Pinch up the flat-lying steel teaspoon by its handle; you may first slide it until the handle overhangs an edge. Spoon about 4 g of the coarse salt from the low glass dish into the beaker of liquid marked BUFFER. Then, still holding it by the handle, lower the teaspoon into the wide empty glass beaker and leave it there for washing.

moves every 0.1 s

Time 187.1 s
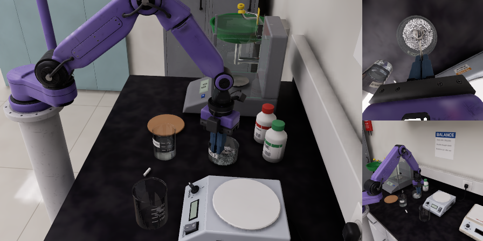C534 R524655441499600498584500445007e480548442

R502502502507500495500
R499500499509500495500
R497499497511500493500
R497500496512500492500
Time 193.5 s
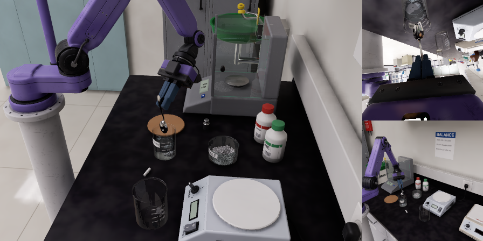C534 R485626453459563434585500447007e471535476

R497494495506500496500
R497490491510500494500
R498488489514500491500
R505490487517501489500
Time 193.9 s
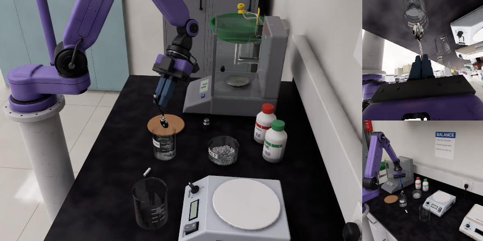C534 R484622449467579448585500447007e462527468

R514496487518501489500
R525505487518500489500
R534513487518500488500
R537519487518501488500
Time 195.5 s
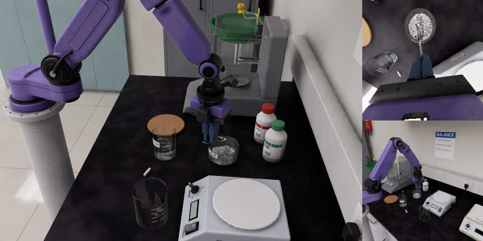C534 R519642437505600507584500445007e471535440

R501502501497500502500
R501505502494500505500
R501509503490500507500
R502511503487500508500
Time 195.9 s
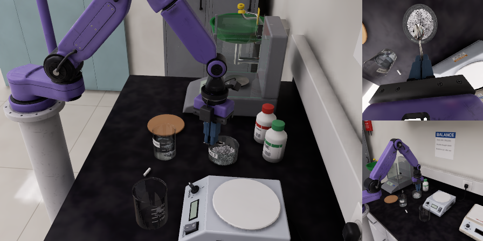C534 R519645438497600495584500445007e475538443

R502511503488500507500
R502512503491500506500
R502513502495500503500
R502512502
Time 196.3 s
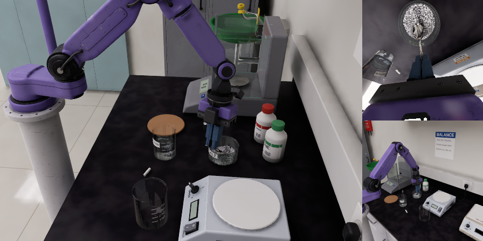C534 R520651439490598484584500445007e482543450

R502509503503500498500
R503508505507500496500
R503507506508500495500
R504506506507500495500
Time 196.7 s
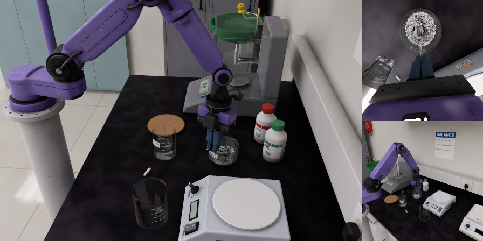C534 R522654442496600493584500445007e482545448

R504504506506500496500
R503504506506500496500
R502502503507500495500
R500500500509500495500
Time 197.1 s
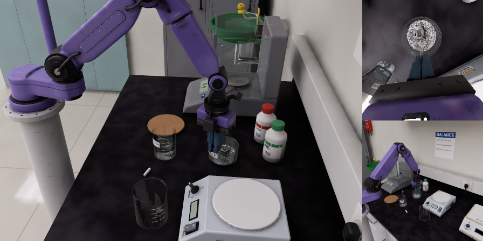C534 R523655443502600503584500445007e482544445

R498500498511500493500e491498479
R497500496513500492500
R497500495514500491500
R498501496514500490500
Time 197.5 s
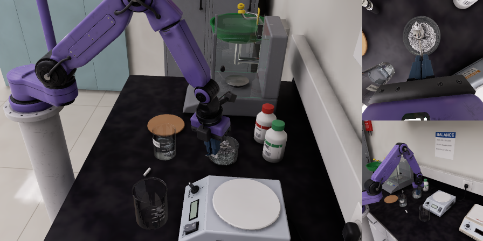C534 R522656442515596523583500445007e478544435

R497502496515500490500
R498502496516500490500
R498501497515500490500
R499500498514500490500
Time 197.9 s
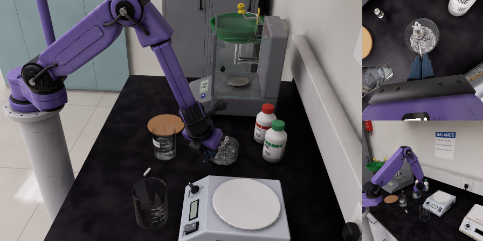C534 R520656440528585544583501445007e474547423

R499496497513500491500
R498492495511500492500
R498492496508500494500
R498494497506500496500
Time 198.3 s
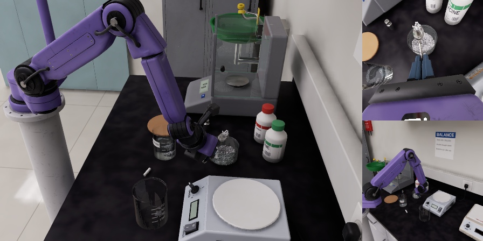C534 R520654439537574556583500445007e471550415

R499496499
hold
hold
hold
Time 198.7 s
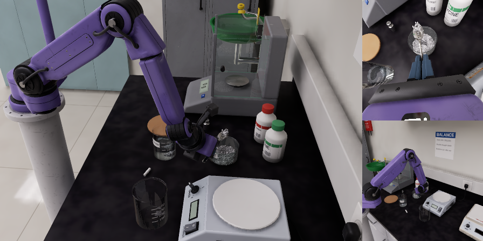C534 R520653438538573557583500445007e471550414

hold
hold
hold
hold
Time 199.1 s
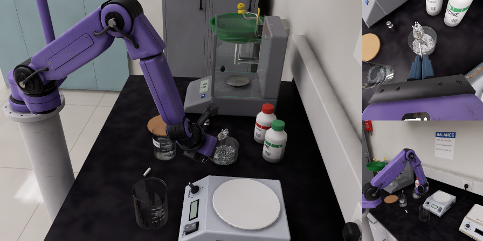C534 R520653438538573557583500445007e471550414

R496499500
R492497500
R486494499500499500500
R480492499
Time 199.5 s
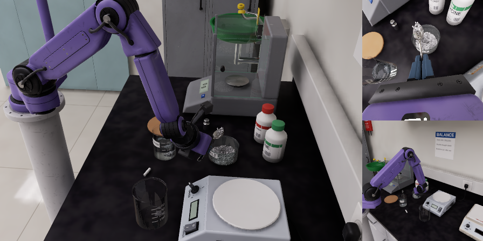C534 R515651438537573557584500445007e469548414

R473490499
R467488500
R463487500498499502500
R461487499496499503500
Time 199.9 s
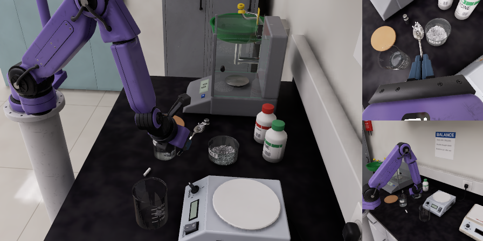C534 R500646438536575555584500446007e460540413

R460487499494499504500
R460487499493500505500
R463489499493500505500
R466491499493499505500
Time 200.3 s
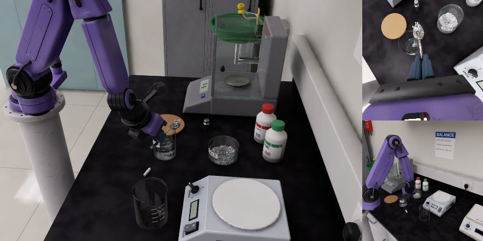C534 R483640437531583547584500446007e448530416

R473493499494499505500
R480495499495500504500
R487497500497500502500
R493498500498500501500
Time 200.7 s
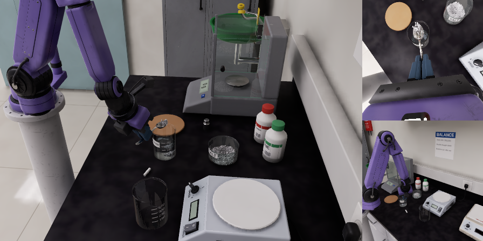C534 R475638437527587542584500446007e440525420

R496499500
hold
hold
hold
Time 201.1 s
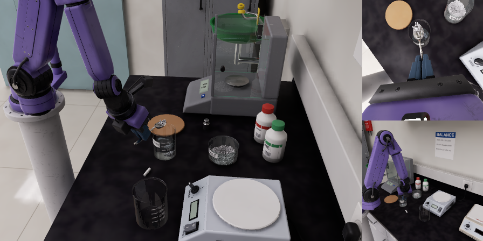C534 R474638437526587541584500446007e439524420

hold
R501498501496499503500
R501497501491499506500
R501496501489500507500
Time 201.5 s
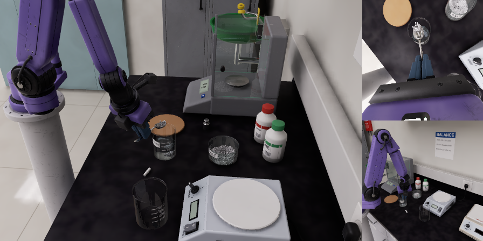C534 R474637437521592533585500447007e438523424

R501495502488501508500
R501495502488501508500
R502495503488500508500
R503495504487500508500
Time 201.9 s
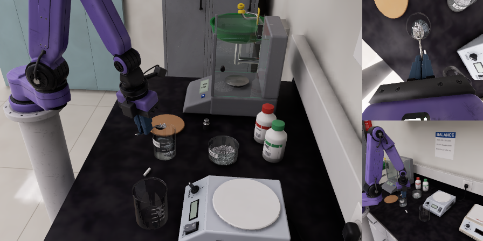C534 R475635438509598515585500447007e437520434

R503496504487500509500
R503496504486500510500
R503495506482500511500
R505493508479501513500
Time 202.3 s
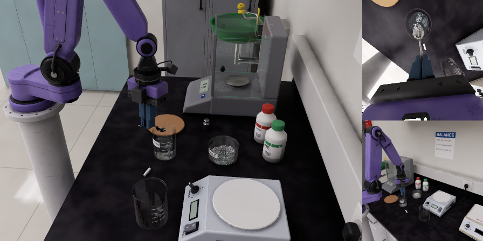C534 R476632441493599491585501447007e442519445

R508492510478501514500
R509491511478500514500
R509490514477500513500
R509491515477500513500
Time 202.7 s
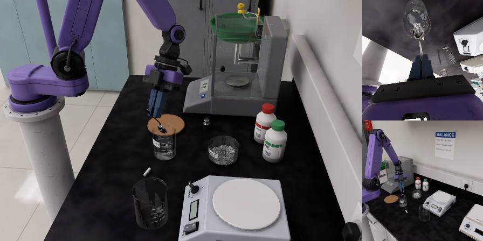C534 R480628447474587458585500447007e455523460

R510493516478500514500
R510495515480500514500
R507497512484500511500
R504498508489500507500
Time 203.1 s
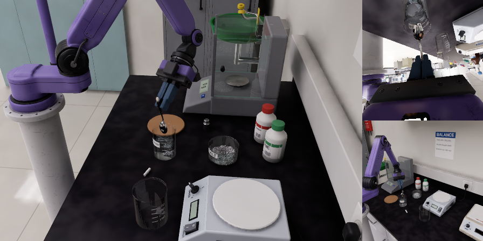C534 R484626453460565436585500447007e470533474

R502499504495500503500
R500499500
R498497497503500498500
R496493494507500495500
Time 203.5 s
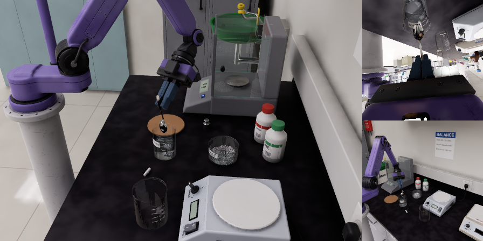C534 R484625452460566436585500447007e470534476

R494488489512500493500
R493485482514500491500
R493485473513500492500e462478461
R493487465511500494500
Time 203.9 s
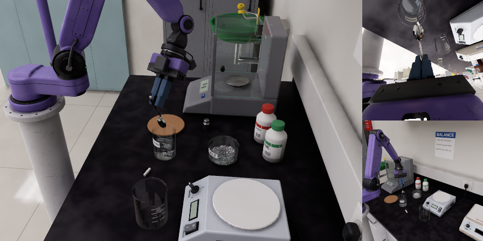C534 R481619443469582451585500447007e456524462

R494492457508500495500
R495495451505500496500
R495497449504500497500
R495499450505499497500
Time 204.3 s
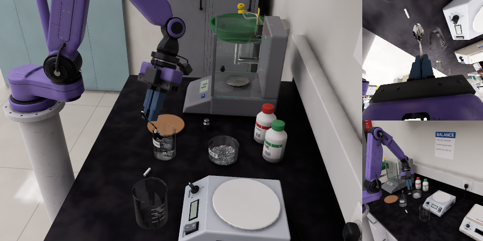C534 R479617421474588459585500447007e446520448

R495501450505499497500
R495503450504500497500
R496505451504500497500
R496506453504499497500
